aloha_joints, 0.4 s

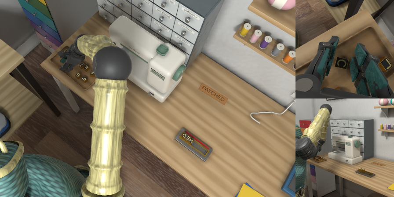R joints 125 -16 35 89 23 -36 75, 628 330 47, -26 48 -84, 87 49 1, 34. Torso joints 542. Camera 176 -281 1286, 36 11 -93, 44 -90 6
[2.174, -0.285, 0.608, 1.555, 0.397, -0.627, 1.306, 0.31, 0.542]

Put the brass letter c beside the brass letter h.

[2.174, -0.285, 0.608, 1.556, 0.397, -0.625, 1.305, 0.13, 0.542]
